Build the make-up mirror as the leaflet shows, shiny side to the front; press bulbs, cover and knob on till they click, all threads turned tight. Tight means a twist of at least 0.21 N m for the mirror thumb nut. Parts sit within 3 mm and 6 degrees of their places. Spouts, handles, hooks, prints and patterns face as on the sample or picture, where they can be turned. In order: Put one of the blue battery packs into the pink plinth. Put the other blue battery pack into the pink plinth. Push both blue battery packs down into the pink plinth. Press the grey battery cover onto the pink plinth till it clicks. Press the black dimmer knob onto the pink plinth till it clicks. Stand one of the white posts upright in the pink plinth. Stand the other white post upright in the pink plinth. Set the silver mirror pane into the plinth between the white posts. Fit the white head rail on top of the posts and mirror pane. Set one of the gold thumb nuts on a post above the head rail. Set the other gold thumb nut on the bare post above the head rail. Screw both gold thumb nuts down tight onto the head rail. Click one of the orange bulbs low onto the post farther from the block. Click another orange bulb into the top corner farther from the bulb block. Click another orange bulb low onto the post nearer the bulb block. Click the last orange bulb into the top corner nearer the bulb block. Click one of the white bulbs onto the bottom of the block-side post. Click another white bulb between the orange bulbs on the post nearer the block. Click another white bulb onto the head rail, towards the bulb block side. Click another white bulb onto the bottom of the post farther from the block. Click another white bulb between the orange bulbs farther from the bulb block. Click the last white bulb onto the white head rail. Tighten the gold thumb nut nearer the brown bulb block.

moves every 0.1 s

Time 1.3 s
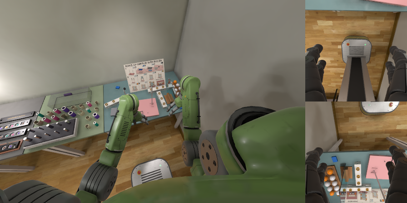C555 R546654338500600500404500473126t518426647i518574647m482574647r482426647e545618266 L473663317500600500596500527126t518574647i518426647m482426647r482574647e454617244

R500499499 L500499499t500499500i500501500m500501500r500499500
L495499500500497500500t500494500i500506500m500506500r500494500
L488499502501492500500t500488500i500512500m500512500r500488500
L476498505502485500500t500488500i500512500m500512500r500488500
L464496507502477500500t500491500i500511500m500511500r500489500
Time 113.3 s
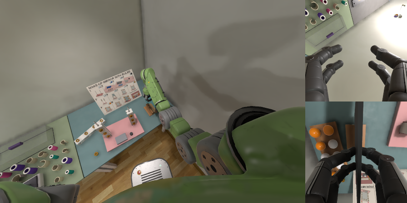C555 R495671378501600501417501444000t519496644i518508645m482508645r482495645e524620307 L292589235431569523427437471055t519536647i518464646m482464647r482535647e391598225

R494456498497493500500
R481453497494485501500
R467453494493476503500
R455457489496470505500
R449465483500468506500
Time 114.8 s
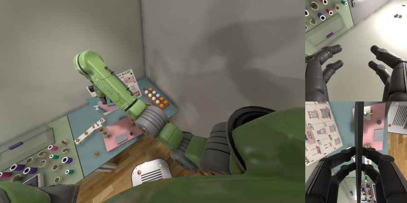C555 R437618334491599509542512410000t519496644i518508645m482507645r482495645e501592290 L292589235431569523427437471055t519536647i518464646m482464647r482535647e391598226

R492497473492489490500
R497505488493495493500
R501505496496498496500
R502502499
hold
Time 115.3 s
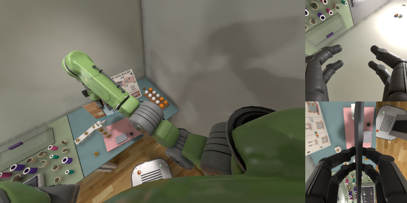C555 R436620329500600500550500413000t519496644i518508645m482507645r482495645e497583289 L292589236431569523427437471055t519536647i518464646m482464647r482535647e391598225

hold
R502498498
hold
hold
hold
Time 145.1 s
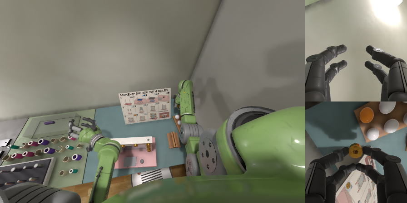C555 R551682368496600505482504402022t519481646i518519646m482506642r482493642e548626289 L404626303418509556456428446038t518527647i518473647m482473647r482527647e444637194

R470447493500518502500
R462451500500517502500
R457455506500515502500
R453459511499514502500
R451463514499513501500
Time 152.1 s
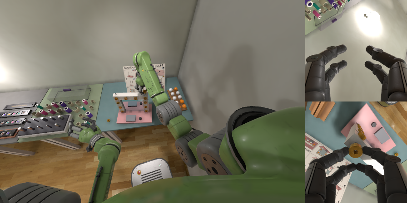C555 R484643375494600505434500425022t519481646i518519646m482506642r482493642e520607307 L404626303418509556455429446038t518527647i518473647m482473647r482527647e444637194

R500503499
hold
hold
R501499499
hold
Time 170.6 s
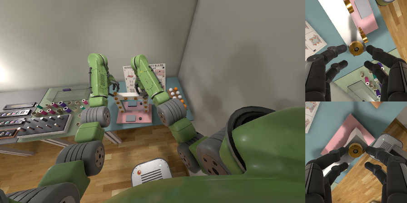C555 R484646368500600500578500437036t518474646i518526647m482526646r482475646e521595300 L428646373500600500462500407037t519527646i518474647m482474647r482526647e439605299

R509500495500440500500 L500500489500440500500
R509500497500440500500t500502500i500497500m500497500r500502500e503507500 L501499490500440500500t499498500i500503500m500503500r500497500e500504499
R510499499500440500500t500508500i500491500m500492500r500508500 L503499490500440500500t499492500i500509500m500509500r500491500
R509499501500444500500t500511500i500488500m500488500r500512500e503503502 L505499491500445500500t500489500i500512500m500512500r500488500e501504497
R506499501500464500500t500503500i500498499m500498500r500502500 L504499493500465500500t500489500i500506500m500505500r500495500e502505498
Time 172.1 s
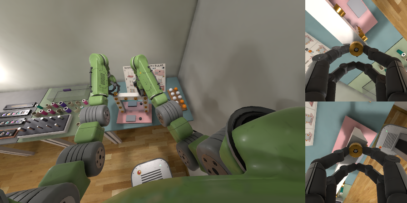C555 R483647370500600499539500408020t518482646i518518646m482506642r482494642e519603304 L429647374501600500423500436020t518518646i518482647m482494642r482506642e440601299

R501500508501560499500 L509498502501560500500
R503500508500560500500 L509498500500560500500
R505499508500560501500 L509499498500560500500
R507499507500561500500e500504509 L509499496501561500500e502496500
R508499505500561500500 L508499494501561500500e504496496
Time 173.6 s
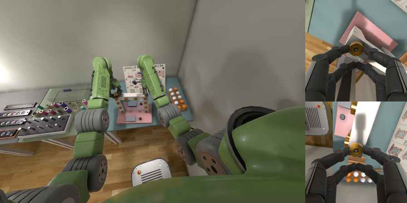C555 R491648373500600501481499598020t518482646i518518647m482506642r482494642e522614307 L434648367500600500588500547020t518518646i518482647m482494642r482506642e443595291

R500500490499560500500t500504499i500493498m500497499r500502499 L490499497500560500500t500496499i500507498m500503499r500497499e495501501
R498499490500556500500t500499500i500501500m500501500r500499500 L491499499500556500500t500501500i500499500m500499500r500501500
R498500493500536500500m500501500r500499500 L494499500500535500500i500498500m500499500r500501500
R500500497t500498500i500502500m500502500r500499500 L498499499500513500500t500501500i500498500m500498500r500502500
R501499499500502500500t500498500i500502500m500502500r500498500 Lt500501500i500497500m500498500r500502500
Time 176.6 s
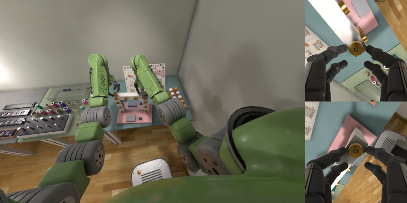C555 R484647369500600500569500428036t518474647i518526647m482526647r482474647e521595301 L428647373500600500451500413036t518526647i518474647m482474647r482525647e439605299

R508499494500440500500 L499499490500440500500
R510500496500440500500 L500499489500440500500
R510500498500440500500t500506500i500493500m500494500r500505500e503507501 L502499490500440500500t500494500i500506500m500506500r500494500e500504498
R510500500500440500500t500512500i500488500m500489500r500511500e502509503 L504499490500440500500t500488500i500512500m500511500r500489500
R507499501500453500500t500503499i500494498m500495499r500505499e502500503 L505499492500453500500t500497499i500505499m500504499r500496499
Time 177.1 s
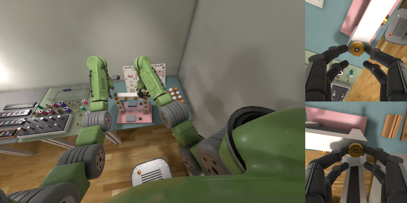C555 R488647368500600500595500530026t518479647i518522647m482522647r482478647e523596299 L428647368500600501557501418027t518521647i518478647m482478647r482521647e440610296

R504499500500477500500t500508497i500487495m500488496r500512496e500496503 L503499496500477500500t500493497i500511496m500511496r500489496
R500499498500507500500t500513495i500481492m500483493r500517493e498501503 L500499500500507500500t500488494i500517492m500516493r500484493
R495499497500536500500t500517493i500479491m500480491r500520491 L497499503500537500500t500484494i500521491m500520492r500480492
R492499497500554500500t500516494m500486494r500514494 L496498506500555500500m500514494r500486494
R491499499500560500500t500517493i500478491m500490496r500510496 L498498507500560500500t500484494i500521491m500509496r500491496
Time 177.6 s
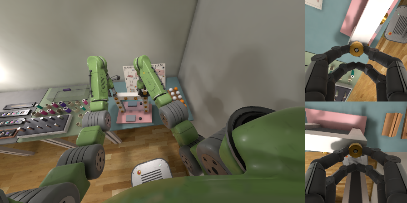C555 R487647367500600500600500505020t518481646i518518646m482506641r482494641e523597300 L428647369500600500534500406020t518519646i518482645m482494641r482506641e439608297

R491499501500560500500 L500498508500560500500
R492499503500560500500 L502498508500560500500
R494499505500561500500e493505510 L504498507501560500500
R495499506500560500500 L505498506501560500500
R497499507501560500500 L507498504500560500500
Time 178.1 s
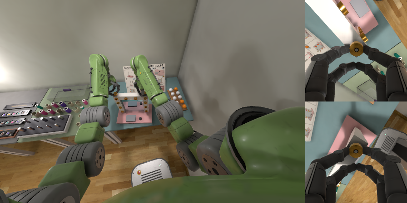C555 R483647369500600499557499418020t518482646i518518646m482506642r482494642e519602304 L428647374500600500438500421020t519518646i518482645m482494641r482506641e440603299

R499499508501560500500 L508498503500560500500
R501499508500560500500 L509498501500560500500
R503499508500560500500 L509498499500560500500
R505499507500561500500 L509498497500560500500
R507499505500560500500 L509498495500560500500
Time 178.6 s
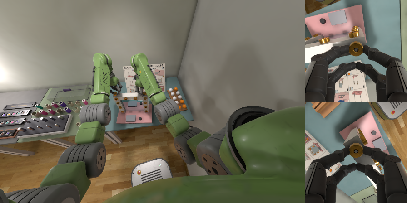C555 R483647374500600500452500413020t518482646i518518646m482506642r482494642e518607308 L433648375500600500402500521020t519518646i518482646m482494641r482506641e442599299

R508499504500560500500e502502505 L508498493500560500500e502496500
R509499503500560500500 L506498491500561500500
R510499500500560500500 L504498490500561500500
R510499498500560499500 L503498489500560500500
R509499497500560499500 L501499489500560500500
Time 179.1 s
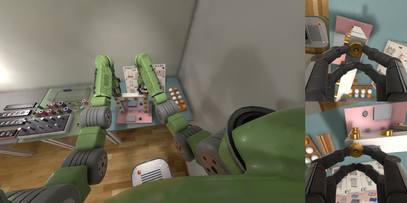C555 R487648376499600500400499505020t518482646i518519646m482506642r482494642e519611310 L436648372500600500476500597020t518518646i518482646m482494641r482506641e444598295

R509499494500560500500t501515494i499476490 L498499489500561500500
R508499493500560500500 L496498490500560500500
R506499492500560500500 L495499491500560500500
R504499490500560500500 L493499492500560500500
R503499489500560500500 L492498494500560500500
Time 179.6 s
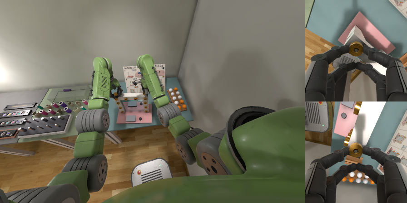C555 R491648373500600500471500596020t518482646i518518646m482506642r482494642e521614307 L434648367500600500583500555020t518518646i518482646m482494641r482506641e443595291

R501499490500558500500t500508497i500488496m500495498r500505498 L491499496500560500500t500492497i500512496m500504498r500496498e496499499
R499499491500553500500t499500500i500499500m500499500r500501500e500501498 L490499498501560500500t500499500i500500501m500501500r500499500e496503501
R498499493500539500500t500499500i500501500m500501500r500499500 L492498499501547500500t500501500i500499500m500499500r500501500
R499499496500519500500t500499500i500502500m500502500r500498500 L496499499500523500500t500501500i500498500m500498500r500502500
Rt501499500i500502500m500502500r500498500 Lt500501499i500498499m500498500r500502500
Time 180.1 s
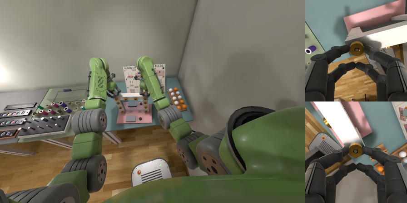C555 R491648370500600501548499588024t518479647i518520647m482507642r482493642e522614304 L430648367500600500596500472024t518521647i518480646m482492642r482507642e441594290

Rt500498500i500503500m500503500r500497500 Lt500502499i500497500m500497500r500503500
Rt500493500i500506500m500512502r500488502 Lt500506500i500495501m500489503r500512503
Rt500493500i500505500m500514503r500486503 Lt500506501i500495501m500486504r500514504
R501499499500494500500t500496500m500514503r500487503 L502499498500495500500t500503501m500487504r500513504
R502499502499473500500t500501500m500509502r500491502 L505499498500473501500m500491502r500509502
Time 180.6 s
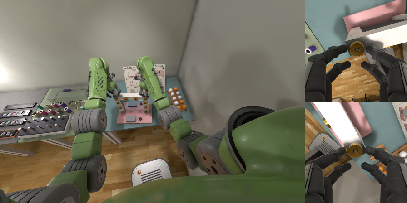C555 R491648370500600500545500589037t518472647i518525647m482520645r482480645e522614304 L430648366500600500597500475036t518527647i518475647m482480645r482520645e442594290

R502499506499451500500t500502500 L509499499500451501500m500495501r500505501
R501499508500442500500t500501500m500503501r500497501 L510499500500442500500m500497501r500503501
R500499508501441500500 L509499502500441500500r500502501
R498499507500440500500 L508499504500440500500
R496499506500440500500 L506499505500440500500
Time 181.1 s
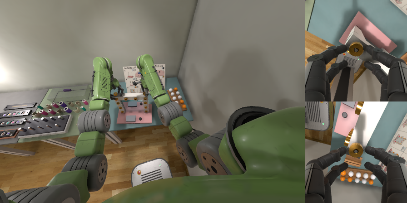C555 R491648374501600500448501585035t518474647i518526647m482526646r482475646e522608307 L435648368500600499573501569036t518526647i518474647m482474647r482526647e443599292

R493498504500440500500 L505499506501440500500
R492499503500440500500 L503500507500440500500
R492499501500440500500 L501499507500440500500
R492499499500441501500 L499499507500440500500
R491498497500440501500 L497499507500440500500
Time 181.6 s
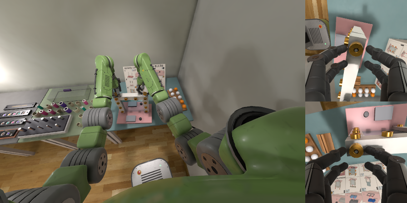C555 R487648376500600500400500491036t518474647i518526647m482526646r482474646e520602308 L436649372500600499471501596036t518526647i518474647m482474647r482526647e444602297

R492499495501440500500 L495498506500440500500
R493499494501440500500 L494498504500440500500
R494499492500440500500 L493499503500440500500
R496499491500440500500 L492499501500440501500
R498500490500441500500 L491499499500440501500
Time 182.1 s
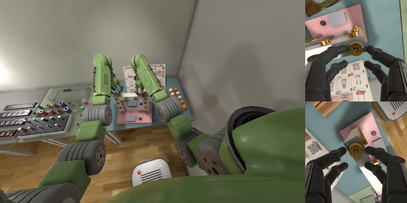C555 R483648373500600500464500407036t518474647i518526647m482526646r482474646e519598305 L433648375500600499401501515036t518526647i518474647m482474647r482526647e442603300

R500499489500441500500 L491499497501440500500
R502499489500440500500e502498494 L492499495501440500500
R503499490500440500500e502504496 L493499493500440500500e497505501
R505500491500440500500e503502496 L494499492500440500500e496505498
R507499493500440500500 L496498491500440500500e497507497
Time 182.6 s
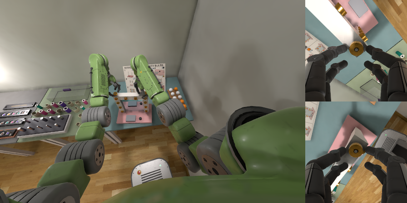C555 R484647369500600500568500426036t518474647i518526647m482526646r482474646e521596301 L428647374500600501443501418036t518526647i518474647m482474647r482526647e440606299

R509500494500440500500e504500497 L498500489500440500500e499506498
R510499496500440500500e504503499 L500499489500441500500
R510499498500440500500t500504500i500497500m500497500r500503500e503503500 L501499489500440500500t500496500i500504500m500503500r500496500e500504498
R509500500500440500500t500509500i500491500m500491500r500508500e503500502 L503500490500440500500t500490500i500509500m500509500r500491500
R508499501500446500500t500509500r500509500e502499503 L504499491500446500500t500498499i500503499m500502499r500497499e501503499
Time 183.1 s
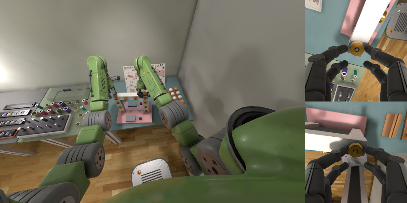C555 R488647368500600500596500529030t518477647i518523647m482523647r482477646e523596299 L428647369500600501549501413029t518522647i518477647m482477647r482523647e440610296

R506500500500467500500t500505498i500492498m500493498r500507498 L504500494500468500500t500494498i500509497m500509497r500491497e501502498
R502498500500494500500t500510496i500486495m500486495r500514495 L501498498500494500500t500489496i500516494m500516494r500484494e500498500
R497499497500525500500t500516493i500478490m500480491r500520491 L498499502500526500500t500483494i500523491m500523491r500478491
R493499496500549500500 L497498505500549500500m500518493
R491499498500559500500t500518493i500478491m500488495r500512495 L498498506500559500500t500483494i500521492m500510496r500490496
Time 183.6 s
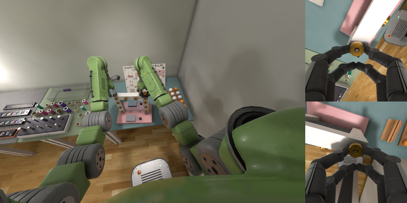C555 R488647367500600499598500520020t518481646i518518646m482506641r482494641e523598300 L428648369500600500541500409021t519519646i518483645m482494641r482506641e440610296

R491498500500560500500 L499499507500560500500t500484494
R492498501501560500500i500477491 L501498508500560500500i500522491
R493499503501560500500 L503499507501560500500
R494499505500561500500 L505499506501560500500
R496499506500561500500 L507498505500560500500
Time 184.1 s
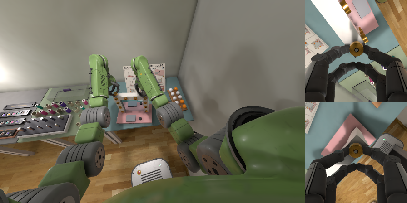C555 R483647369500600500561500421020t518482646i518518646m482506642r482494642e520604303 L428648374500600500436501423020t519519646i518482646m482494641r482506641e440604299

R498499507500560500500 L508499503500560500500
R500499508500560500500 L509499502500560500500
R502499508500560500500 L509499499500560500500
R504499507500560500500 L509498497500561500500
R506499506500560500500e500501508 L509499496500561500500e502496500
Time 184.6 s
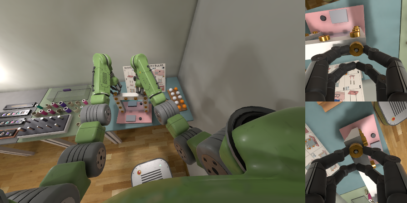C555 R483648374500600500456500410020t518482646i518518646m482506642r482494642e518608308 L433648375501600500403501524020t519518646i518482646m482494641r482506641e442600299

R507499505500560500500 L508499494500560500500
R508499503501560499500 L507498492501560500500
R509499502500560499500 L505499491501560500500
R510499500500560500500 L503499490500560500500
R510499498500560500500 L501499489500560500500
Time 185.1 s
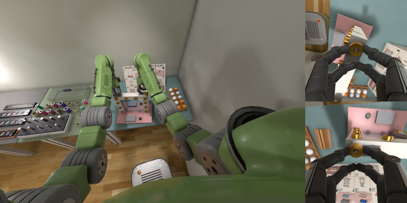C555 R486648376500600500401500489020t518482646i518518646m482506642r482494642e519612310 L436648372500600500468500595020t519518646i518482646m482494641r482506641e444599296

R509499496500560500500 L499499489500560500500
R508499494500560500500 L497499490500560500500
R507499492500560500500 L495499491500561500500
R506499491500560500500 L494499492500561500500
R504499490500560500500 L492499493501560500500
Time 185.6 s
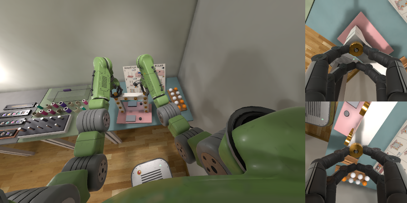C555 R491648374500600500457500590020t518482646i518518646m482506642r482494642e521614308 L434648367500600499579500561020t519518646i518482646m482494641r482506641e443596291

R502499490500560500500t500511496i499483493m500493497r500507497 L492499495501560500500t500489496i500517494m500506498r500494498
R500499490500560500500t500503499i500495498m500498499r500502499 L491499498500560500500t500497499i500505499m500502500r500498500e496498501
R499499491500554500500t500499500i500501500m500501500r500499500 L492499499500554500500t500501500i500499500m500499500r500501500e496499504
R499499494499533500500t500499500i500501500m500501500r500499500 L495499499500533500500t500501500i500499500
R500499497499512500500t500499500i500502500m500502500r500498500 L499499499500512500500t500501500i500498500m500498500r500502500
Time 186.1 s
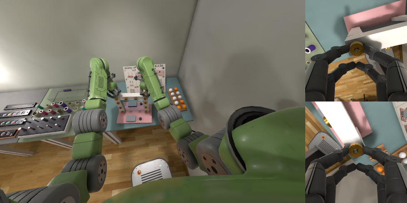C555 R491649370500600500547500588024t518480647i518520647m482507642r482493642e522614305 L431649367500600500596500472024t519520647i518481646m482493642r482507642e442595290

R501499498500502500500t500498500i500502500m500502500r500498500 Lt500502500i500497500m500498500r500502500
Rt500494500i500506500m500510502r500490502 Lt500506500i500493500m500490502r500510502
R500499499t500492500m500514503r500487503 Lt500506500i500494500m500487503r500513503
Rt500496500i500504500m500514504r500486504 Lt500503500i500496500m500486503r500514503
Rm500510503r500490503 Lm500490503r500510503
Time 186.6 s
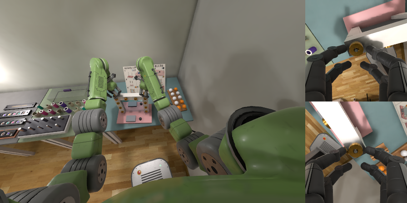C555 R491649370500600500549500587036t518473647i518526647m482519645r482481645e522614304 L430649367500600500596500470036t519526647i518474646m482481645r482519645e442594290

R501499499500494500500m500506502r500494502 L501500498500494500500m500494502r500507502
R502499502500473500500r500496501 L504500498500473501500m500496501
R503499506500452500500m500502500 L507499499500452501500
R501499508500442500500 L509498500500442500500
R500499508500440500500 L509499502500440500500
